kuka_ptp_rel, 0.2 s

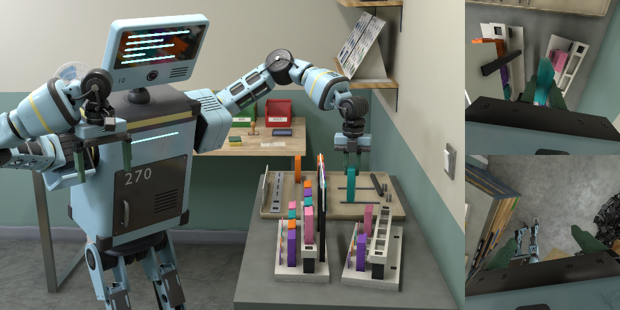R joints 134 56 -84 106 116 -115 56, 380 -299 411, 0 -1 -100, 0 -100 1, 110. L joints -19 135 7 83 -46 67 -55, 468 514 244, -1 1 -100, 81 58 0, 23. Torso joints 491. Base. Camera 1597 -899 833, -74 61 -28, 64 77 -3

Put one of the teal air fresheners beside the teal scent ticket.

R: PTP_REL {A1 -0.18, A2 -0.01, A3 -0.08, A4 0.05, A5 -0.05, A6 0.10, A7 0.01}
L: PTP_REL {A1 -9.58, A2 1.70, A3 9.05, A4 -10.18, A5 0.04, A6 3.84, A7 -2.05}
L: GRIP(0.4)
